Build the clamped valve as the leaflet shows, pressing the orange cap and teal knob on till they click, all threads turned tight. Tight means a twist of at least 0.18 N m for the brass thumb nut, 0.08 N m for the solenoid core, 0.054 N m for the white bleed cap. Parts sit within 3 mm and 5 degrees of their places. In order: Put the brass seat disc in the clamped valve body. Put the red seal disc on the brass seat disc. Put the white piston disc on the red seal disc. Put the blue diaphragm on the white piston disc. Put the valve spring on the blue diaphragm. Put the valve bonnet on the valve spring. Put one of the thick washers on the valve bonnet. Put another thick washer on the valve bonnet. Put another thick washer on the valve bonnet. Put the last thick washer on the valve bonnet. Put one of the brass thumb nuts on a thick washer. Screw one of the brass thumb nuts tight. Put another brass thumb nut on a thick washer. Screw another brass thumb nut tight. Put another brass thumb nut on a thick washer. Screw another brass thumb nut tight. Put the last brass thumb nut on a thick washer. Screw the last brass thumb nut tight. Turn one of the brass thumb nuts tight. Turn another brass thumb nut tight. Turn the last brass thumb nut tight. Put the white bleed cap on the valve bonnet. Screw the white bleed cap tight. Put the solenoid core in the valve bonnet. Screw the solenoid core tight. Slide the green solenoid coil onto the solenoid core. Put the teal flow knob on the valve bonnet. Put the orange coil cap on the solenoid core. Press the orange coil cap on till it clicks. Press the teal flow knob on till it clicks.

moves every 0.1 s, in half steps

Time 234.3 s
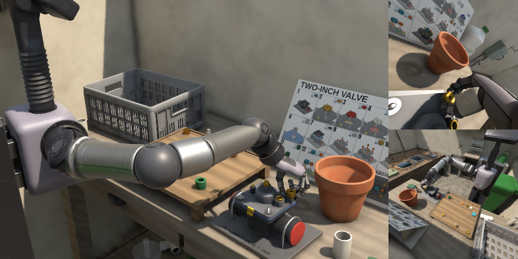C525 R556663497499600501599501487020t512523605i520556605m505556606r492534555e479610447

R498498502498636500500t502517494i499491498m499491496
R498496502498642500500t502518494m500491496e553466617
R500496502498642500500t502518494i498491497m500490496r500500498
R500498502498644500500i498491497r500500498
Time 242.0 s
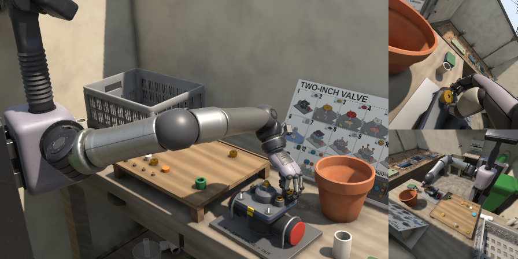C525 R555663497499600500551500414015t508526604i520556605m505550604r492535548e487602468

R508496508502454500500t501497500i500503500m500503500
R506496506502426500500t502497500i500504500m500503500
R502496504500406498500t501498500m500502499
R500496504500414498500t501498500i500500499
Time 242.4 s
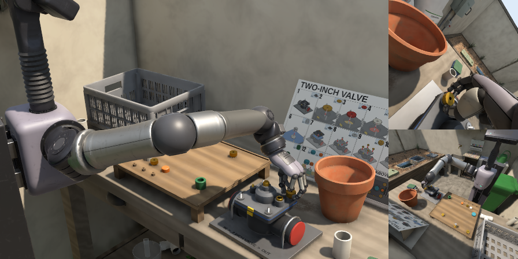C525 R556663498499600500574501432023t507521604i520560605m505555605r492534549e485603462

R498498504500442498500
hold
R498498504
Rt500501500
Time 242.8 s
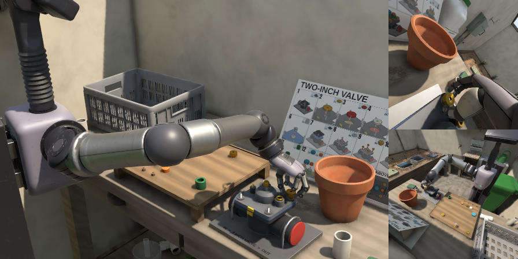C525 R556663498500600500588500452024t508520604i520559604m505556604r492534549e482604456

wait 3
R496500500
hold
hold
Rm500498500
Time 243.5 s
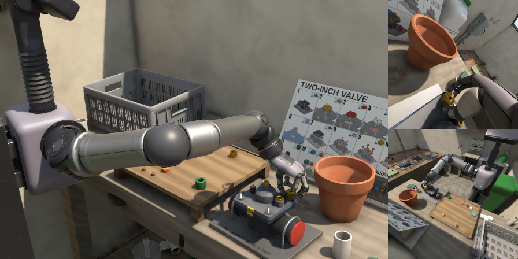C525 R556663497500600500588500453023t508521604i520559604m505555604r492534549e482604455

hold
hold
Rm500498499
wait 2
Rt505504501i500498501m501502501r500500507
hold
Rt504500500i500497500
R498498500t502499500i500495500m500501501
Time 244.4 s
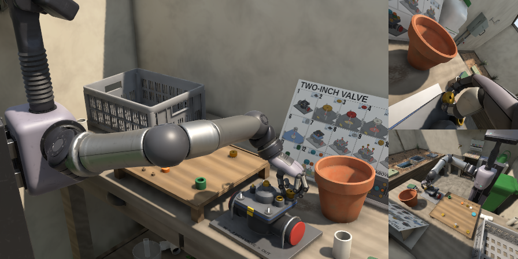C525 R556663498500600500588500453022t512522605i520557605m505557605r492534556e482604455

Rt501502500i500499500
Rt501515497i499495499m500495499r500500499
Rt502523493i498491497m500491496r500500497
Rt502517495i499493498m500493498
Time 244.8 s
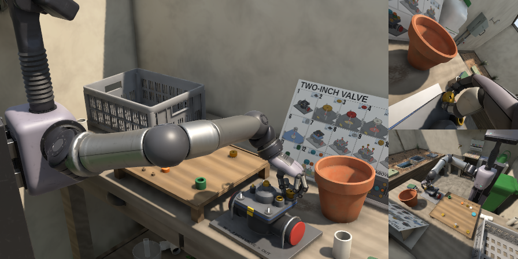C525 R555663498500600500588500453018t512525605i520556605m506556605r492534554e482604455

R500498500500506500500t502519493i499490497m499493497
R500498500500514500500t503522491i499489496m499491496r500500498
R500498500500524500500t503525490i498487496m499490496r500500498
R500498500500530500500t504528488i498486495m500488495r500500498
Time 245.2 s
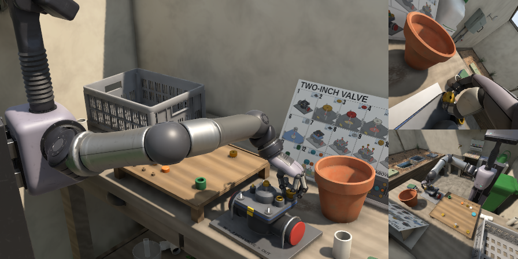C525 R556663498500600500585501447017t511525604i520555605m505555604r492534551e483604456

R498498500500534500500t505531485i497485494m500487494r500500498
R498498500500534500500t506533484i497484494m500486494r500500498
R498498500500536500500r500500498
R498498500498536500500r500500498
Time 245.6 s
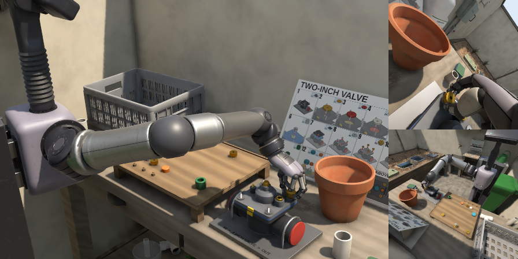C525 R556663498500600501574501432016t508526604i520554605m506556604r492534549e484603461

R498498498498536500500
R498498498500534500500t510532484r500501499
R496498498500534500500
R496496498500536500500t513532484
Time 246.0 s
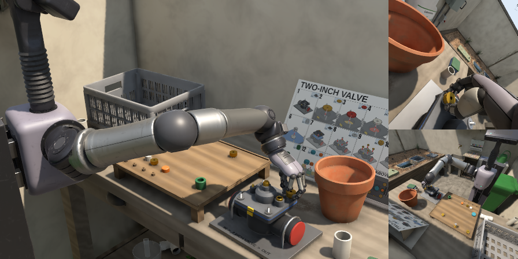C525 R556663498500600501560501420016t506526604i521553605m506556605r492535548e486602465

R496498498500530500500t514532484r499501499
hold
R496496498500512500500
hold
